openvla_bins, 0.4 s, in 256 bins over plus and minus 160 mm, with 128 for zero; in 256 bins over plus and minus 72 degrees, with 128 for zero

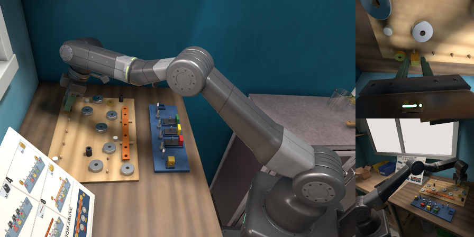R -394 -51 911, -49 74 45, 38 65 -66, 31. Base. Camera 1509, 17 -75 -64

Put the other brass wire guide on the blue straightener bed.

128 128 128 128 128 128 0 128 128 128
